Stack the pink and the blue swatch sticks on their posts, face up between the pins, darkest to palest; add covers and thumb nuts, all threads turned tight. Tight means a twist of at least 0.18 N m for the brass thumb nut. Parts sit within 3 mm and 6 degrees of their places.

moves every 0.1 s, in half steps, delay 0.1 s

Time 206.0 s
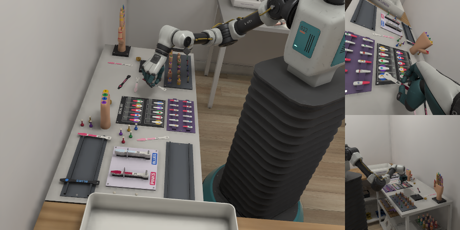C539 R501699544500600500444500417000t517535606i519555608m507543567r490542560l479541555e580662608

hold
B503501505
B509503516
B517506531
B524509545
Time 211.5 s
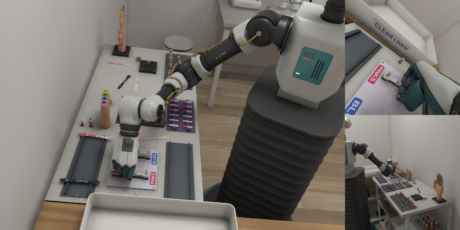C539 R488711429500600500497500400002t517534606i518558608m507543567r490542560l479541555e532665518

Ri500502500m500499503r500498503
Rt500501500m500500506r500499504
R502486499501500502500r500499503l500500502
R502468499501502506500
R488456508500514511500m499500502r500500502
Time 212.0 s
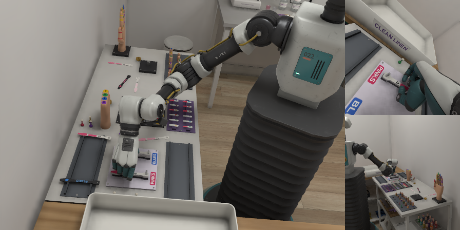C539 R488709428499600500497500400003t517533606i518560608m507543573r490540564l478540557e532665518

R466452522503532512500l500499501
R444462536502550510500
R430478545502560510500
R427494548503564512500l501500501
R430498549505566511500
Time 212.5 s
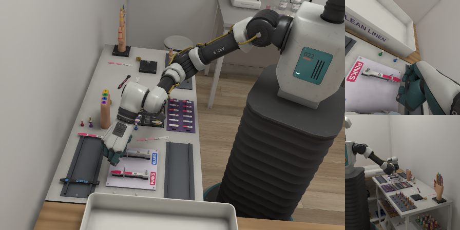C539 R477701435492600504466501406003t517533606i518561608m506543574r490540566l478540559e528660525

R436498549507568510500l501500501
R442498551509568509500
R446498555510568508500
R448498559510566507500
R448496565511568506500
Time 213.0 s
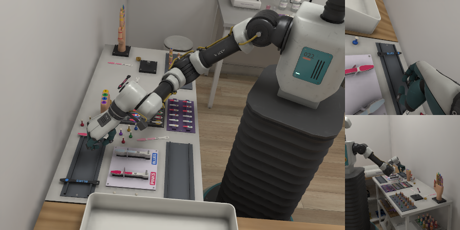C539 R459701450489598517416500446003t517533606i518561608m506543574r490540566l479540560e530663522

R451498571511568506500
R453498576512566503500
R455498580512560501500
R463500569513548501500
R475504551513532501500
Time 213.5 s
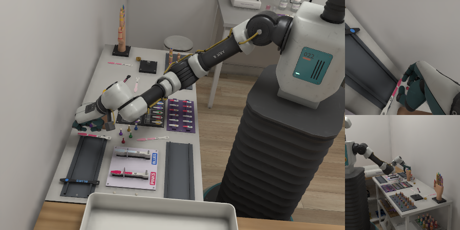C539 R446701469500596529400500498003t517533606i518561608m506543574r490540566l479540560e528663514

R490504526511516500500
R499500512
hold
hold
hold
R503516501
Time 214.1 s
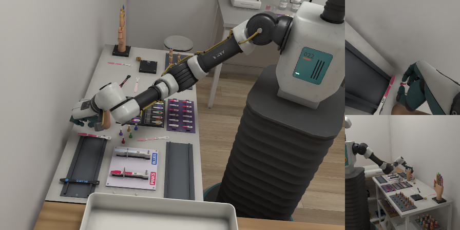C539 R444702475503594535400500509003t517533606i518561608m506543574r490540566l479540560e527663510

R503532501
R503542501
R502538499
R503530501
R502516499
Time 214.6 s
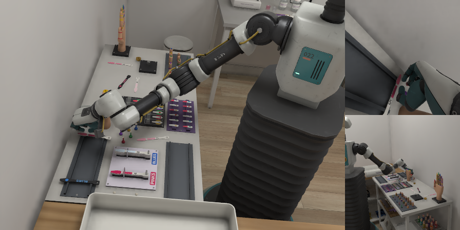C539 R444710475504594535400500509003t517533606i518561608m506543574r490540566l479540560e529665508

R503506492
R502500481498500501500
R504500470i499501501
R502500460
R502498455
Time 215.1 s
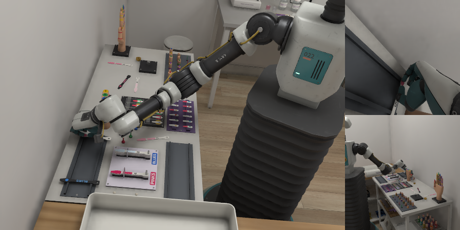C539 R443712472503594534400500509003t517533606i518560607m506543574r490540566l479540560e530666503

R503496453
R503496454
R503498453
R502498455
R502498457
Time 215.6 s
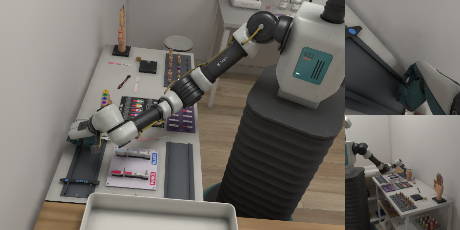C539 R443713459503594534400500509003t517533606i518561608m506543574r490540566l479540560e531666489

R502498466
R502496475
R503488488
R503476497
R501464502
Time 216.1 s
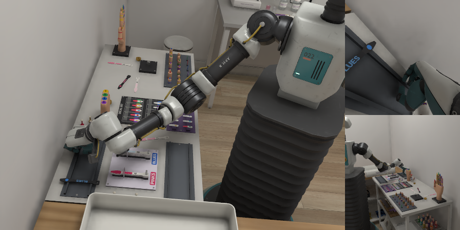C539 R443712451503594534400500509004t517533606i518561608m506543574r490540566l479540560e532664481

R501458502
R503470503
hold
R503496501
hold
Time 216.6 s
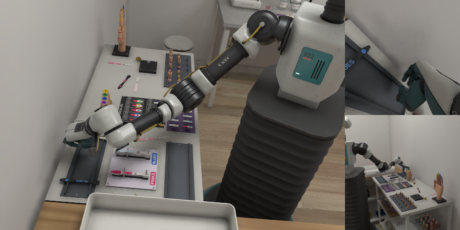C539 R443706451503594534400500509004t517533606i518561608m506543574r490540566l479540560e531664482

hold
R503482501496496500500
R505470502491488500500
R508470503487468501500
R512480503487448499500
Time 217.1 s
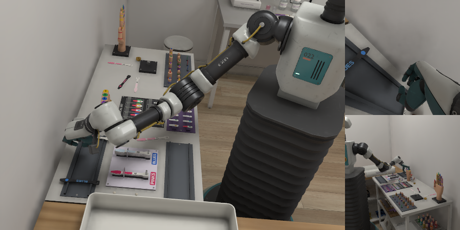C539 R443704451502595531400500506004t517533606i518561608m506543574r490540566l479540560e530664485

R515488500488434499500
R516490497488430497500
R516494497489430494500
R516496497488428492500
R516496497490428492500
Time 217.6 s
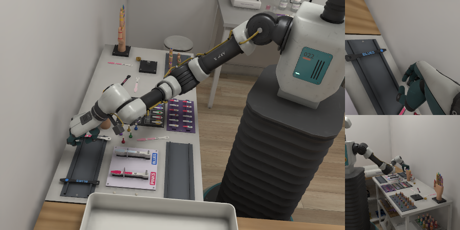C539 R446701450490598519412500453004t517533606i518561608m506543574r490540566l479540560e528663511

R514494498490428492500
R513494499491428489500
R513496499492430488500
R510498498492434488500
R509498496494440487500
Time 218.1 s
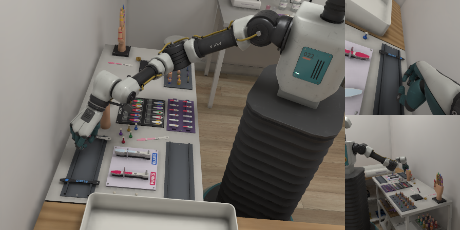C539 R449701449491599507451501413004t517533606i518561608m506543574r490540566l479540560e520649525

R505502498494454487500
R504506498497468488500
R502506499
hold
R505496502500500500500
